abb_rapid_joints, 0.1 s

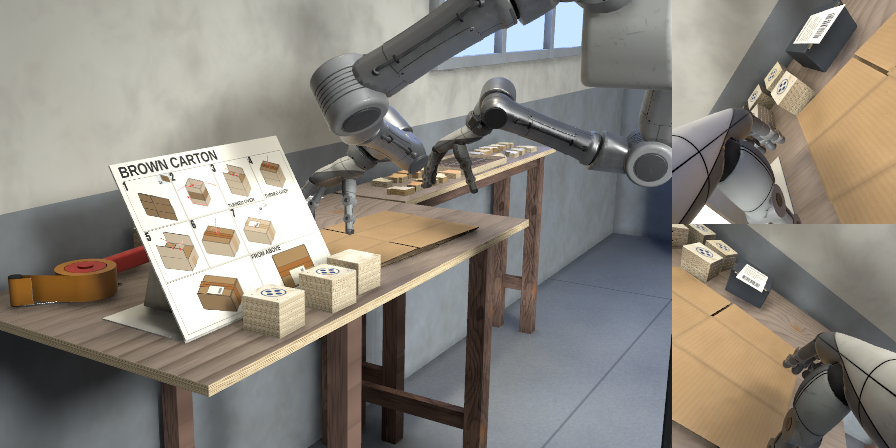R joints 8 17 -26 113 0 -80 32, 561 -201 115, 0 0 -100, 100 0 0, 104, tips 9 -10 133, 25 112 135, 7 113 135, -11 113 131. L joints 49 35 -85 97 15 -84 88, 626 159 80, -1 29 -96, -99 -12 -2, 104, tips 9 10 133, 25 -112 135, 6 -113 135, -11 -113 131. Torso joints 840. Base. Camera -459 1428 485, 62 -75 -24, -77 -64 0
T_ROB_R: MoveAbsJ [7.9,16.7,-25.7,113.3,-0.5,-80.4,32.4], vmax, fine, tool0;
T_ROB_R: g_MoveTo 103.7;
T_ROB_R: Set_thumb [8.8,-10.0,133.1];
T_ROB_R: Set_index [24.9,112.3,134.9];
T_ROB_R: Set_middle [6.5,112.7,135.3];
T_ROB_R: Set_ring [-11.4,113.1,131.3];
T_ROB_L: MoveAbsJ [49.5,35.5,-85.0,96.8,14.5,-84.1,88.1], vmax, fine, tool0;
T_ROB_L: g_MoveTo 103.7;
T_ROB_L: Set_thumb [8.8,10.0,133.1];
T_ROB_L: Set_index [24.9,-112.4,134.9];
T_ROB_L: Set_middle [6.5,-112.6,135.3];
T_ROB_L: Set_ring [-11.4,-113.2,131.3];
Set_torso [840.4];
Set_base [0.0,0.0,0.0];

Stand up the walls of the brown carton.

T_ROB_R: MoveAbsJ [7.9,16.7,-25.7,113.2,-0.5,-80.2,32.4], vmax, fine, tool0;
T_ROB_L: MoveAbsJ [51.4,36.6,-86.6,95.2,15.8,-83.7,90.3], vmax, fine, tool0;
Set_torso [841.7];
